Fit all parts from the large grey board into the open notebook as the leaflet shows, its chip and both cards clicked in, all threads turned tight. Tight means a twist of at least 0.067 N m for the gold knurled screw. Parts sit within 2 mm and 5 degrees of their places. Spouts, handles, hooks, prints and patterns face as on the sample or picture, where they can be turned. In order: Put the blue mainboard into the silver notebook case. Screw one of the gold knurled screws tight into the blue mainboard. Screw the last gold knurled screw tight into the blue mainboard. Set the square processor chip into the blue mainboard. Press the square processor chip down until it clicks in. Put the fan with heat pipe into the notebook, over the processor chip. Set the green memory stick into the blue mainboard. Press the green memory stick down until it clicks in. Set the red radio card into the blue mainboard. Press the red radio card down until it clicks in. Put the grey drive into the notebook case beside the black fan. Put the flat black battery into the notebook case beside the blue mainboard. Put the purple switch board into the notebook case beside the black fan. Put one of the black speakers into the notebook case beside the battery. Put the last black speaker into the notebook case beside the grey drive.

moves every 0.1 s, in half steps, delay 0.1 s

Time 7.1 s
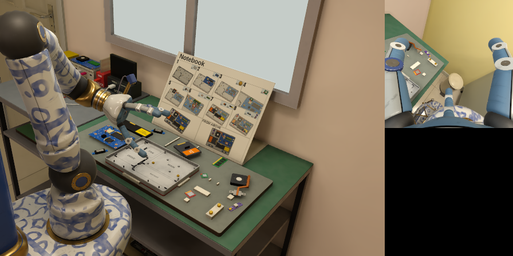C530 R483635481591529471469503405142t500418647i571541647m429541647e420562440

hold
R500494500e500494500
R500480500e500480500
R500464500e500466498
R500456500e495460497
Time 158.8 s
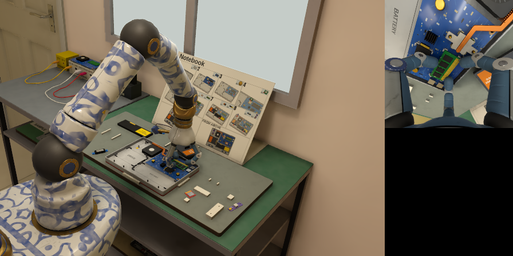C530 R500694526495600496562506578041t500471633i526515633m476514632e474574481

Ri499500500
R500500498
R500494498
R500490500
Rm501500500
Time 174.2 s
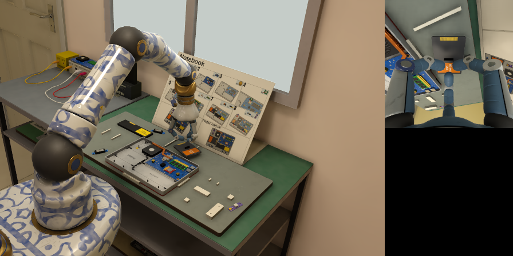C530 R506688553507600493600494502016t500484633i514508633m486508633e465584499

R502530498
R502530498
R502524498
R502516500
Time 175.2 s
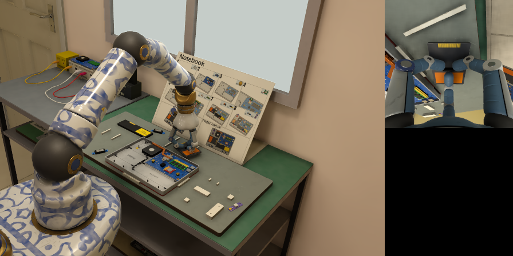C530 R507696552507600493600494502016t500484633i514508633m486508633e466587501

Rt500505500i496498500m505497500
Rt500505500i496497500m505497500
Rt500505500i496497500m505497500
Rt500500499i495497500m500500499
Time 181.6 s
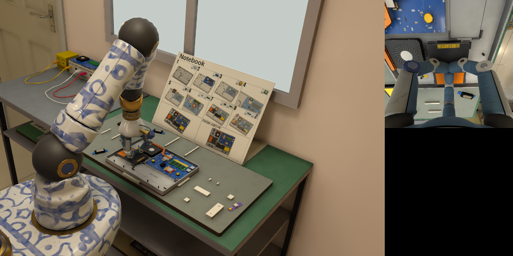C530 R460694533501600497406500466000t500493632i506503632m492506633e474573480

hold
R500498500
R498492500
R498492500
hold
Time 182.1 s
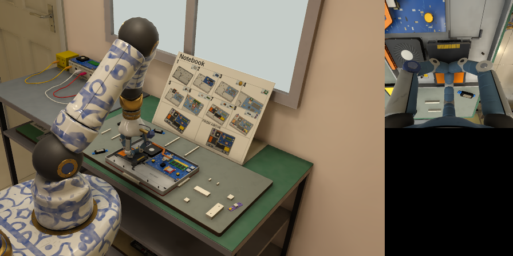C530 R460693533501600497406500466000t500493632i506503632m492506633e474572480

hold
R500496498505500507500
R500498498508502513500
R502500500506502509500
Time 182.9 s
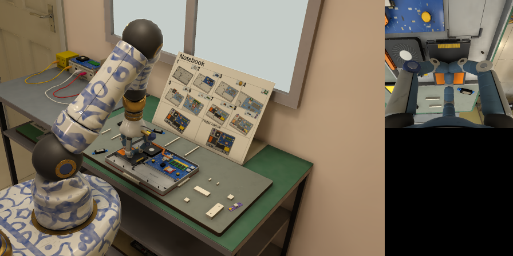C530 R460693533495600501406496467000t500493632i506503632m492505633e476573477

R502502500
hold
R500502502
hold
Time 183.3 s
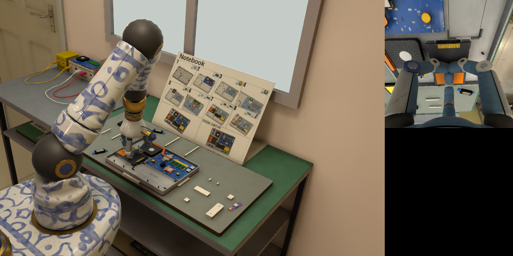C530 R460693533495600501406496467000t500493632i506503632m492505633e476573477

R500502500
hold
R500502498
R500504498
hold
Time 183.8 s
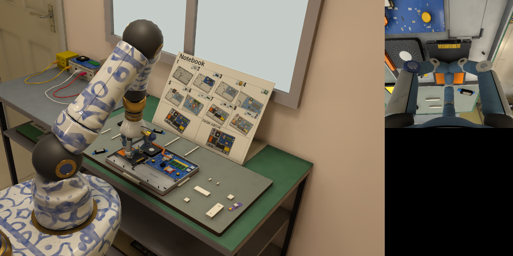C530 R460693533495600501406496467000t500493632i506503632m492505633e476573478

hold
R502494500
R500488500
R500490500
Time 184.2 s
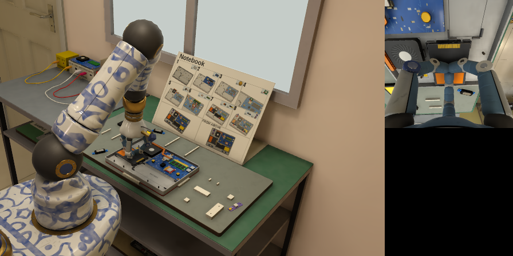C530 R460693533495600500406495467000t500493632i506503632m492505633e477573478

hold
hold
R502498500493500493500
R500498500485498486500
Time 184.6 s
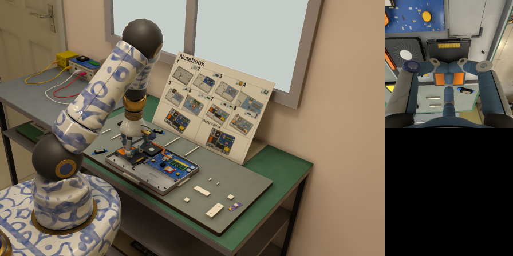C530 R460692533495600501406495467000t500493632i506503632m491505633e476572477

R498502500490498490500
R500502500
R500502498
hold
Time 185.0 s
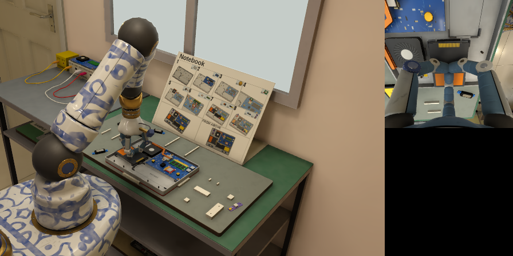C530 R460693533501600494406499466000t500493632i506503632m491505634e473573481

R502502498498500498500
R504502497
R504504499
R502504500
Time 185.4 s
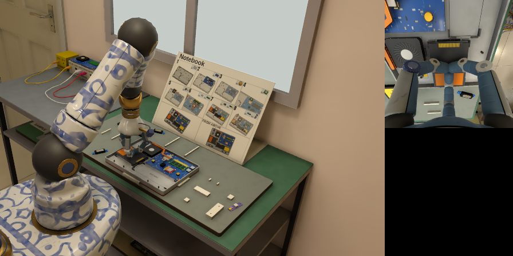C530 R460693533502600494406500466000t500493632i506503632m491505634e473573481

Rt500508495m516489486
R500504498t500509493m516491487
hold
hold
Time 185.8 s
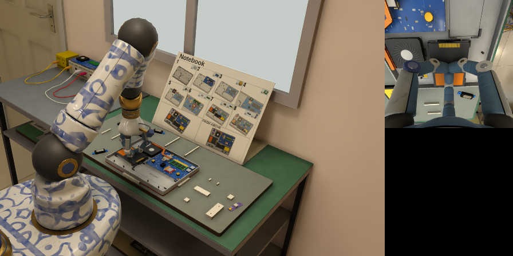C530 R460693533502600494406500466000t500493632i506503632m491505634e473573482

R502504498
hold
hold
R502496498
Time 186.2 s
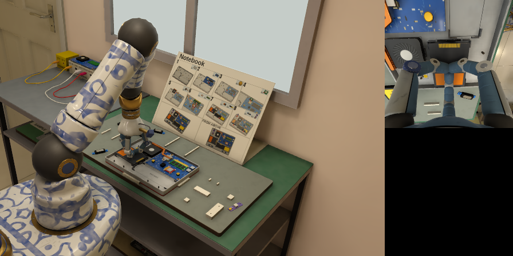C530 R460693533502600494406500466000t500493632i506503632m491506633e473573482

R502490498
hold
hold
hold
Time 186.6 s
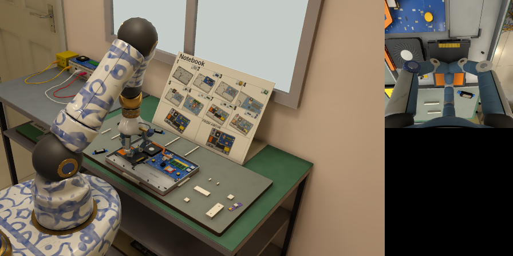C530 R460692533502600493406500466000t500493632i506503632m491506634e473573481

R500496500497496496500
R500498500493494493500
R500500500
R500502500
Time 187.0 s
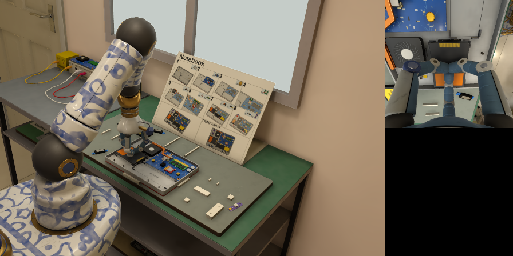C530 R460693533505599490407501464000t500493632i506503632m491506634e472573483

hold
R502500498
hold
hold
R502500500
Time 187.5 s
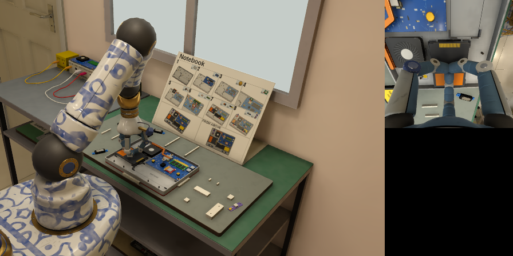C530 R460693533505599490407501464000t500493632i506503632m491506634e472574483

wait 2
R500500500
R500502500
hold
R502502500
hold
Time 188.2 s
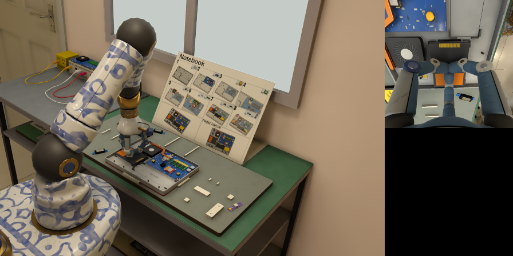C530 R460693533505599490407501464000t500493632i506503632m491506634e472574484

hold
R502508500
R502512500
R502516500
R502522500
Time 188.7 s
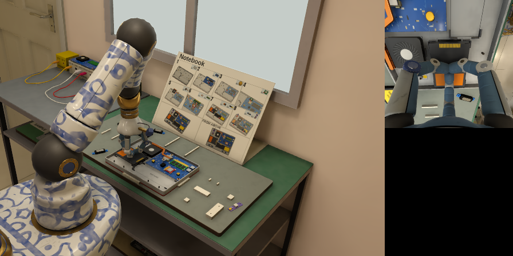C530 R460694533505599491407501464000t500493631i506503632m491506633e472574484

R502524500
R500522500
R500522500498500498500
hold
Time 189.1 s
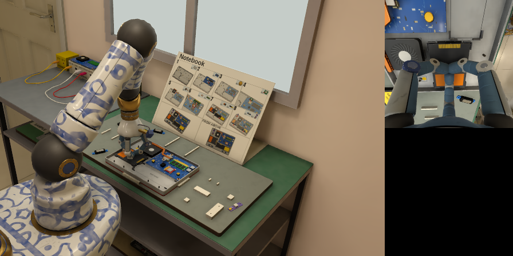C530 R460695533505600491407502464000t500493630i506503631m491506631e472575484

hold
hold
R500514500
R500508500
R500502500
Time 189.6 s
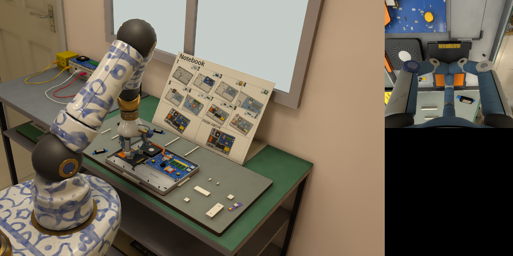C530 R460695533505599491407502464000t500493631i506503631m491506631e472574484

R500496502
R500496502
hold
hold
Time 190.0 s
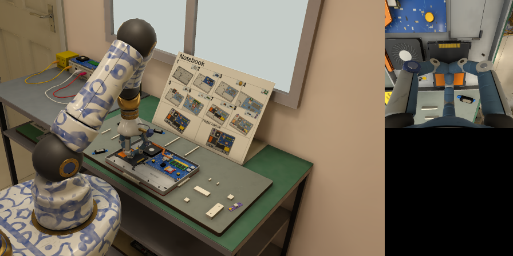C530 R460694533505599490407502464000t500493631i506503632m491506633e472574484

R500498500t500505497i494497495m509495494
Rt500500499i499500500m501500500
Rt500499500i501500500m499500500
Rt500498500i501501500m498501500
Rt500498499i502501499m498501499
Rt500497499i502501499m498501499
Rt500494500i506503500m495502499
Rt500495501i505503501m497501500
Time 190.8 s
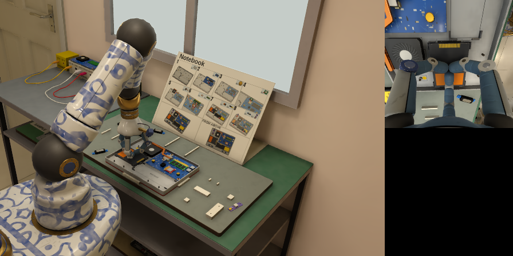C530 R460694533506599490407502464007t500489631i509504632m488507633e472574484

Rt500496501i504503501
Rt500498501
hold
hold
R500496500
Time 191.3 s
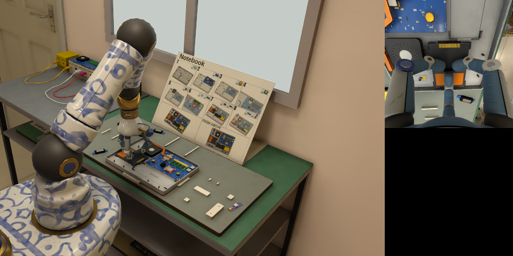C530 R460694533506599490407502464016t500484632i513508633m486508633e472574484

R500490500
R500484500
R500476498
R500470498
